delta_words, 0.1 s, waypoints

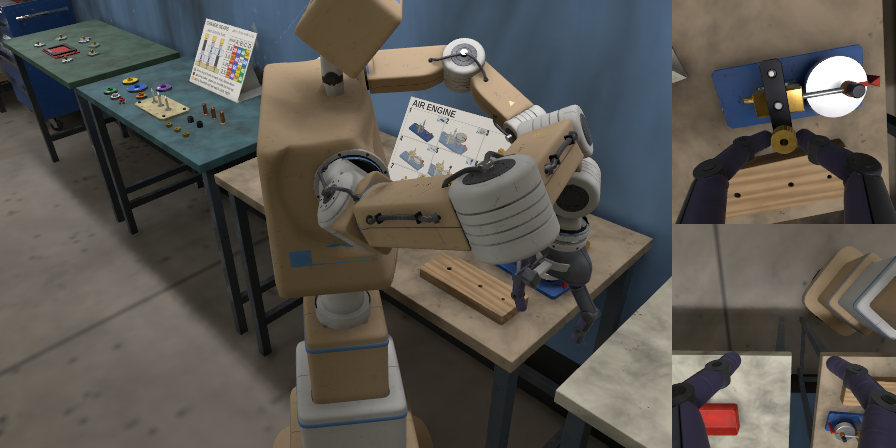R 284 637 669, 0 100 0, -63 0 77, 80, tips 0 -49 146, 0 48 147. L 388 833 1137, 0 100 0, 47 0 -88, 19, tips 0 18 146, 0 -18 147. Base. Camera 1794, -4 55 83, 100 7 0

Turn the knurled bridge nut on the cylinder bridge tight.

R right 0 tipaway 1 open 1t500500500i500501500 L near 1 cw 41 close 15t500492497i500511495 B500500500
